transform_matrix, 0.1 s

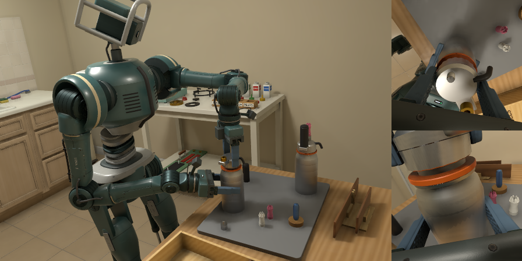R 462 8 103, 81 57 -16, 58 -82 0, 75. L 458 5 195, -2 -2 -100, 74 -67 0, 62. Base. Camera 909 -864 631, -52 79 -32, 85 53 -9
right matrix: 0.134 0.578 0.805 0.462 0.091 -0.816 0.570 0.008 0.987 -0.003 -0.162 0.103; gripper: 0.075
left matrix: 0.674 0.739 -0.015 0.458 0.739 -0.674 -0.016 0.005 -0.022 -0.001 -1.000 0.195; gripper: 0.062
base: 0.000 0.000 0.000

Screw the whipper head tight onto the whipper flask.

right matrix: 0.133 0.578 0.805 0.461 0.092 -0.816 0.571 0.009 0.987 -0.001 -0.161 0.104; gripper: 0.066
left matrix: 0.674 0.739 -0.015 0.458 0.738 -0.674 -0.016 0.005 -0.022 -0.001 -1.000 0.195; gripper: 0.022
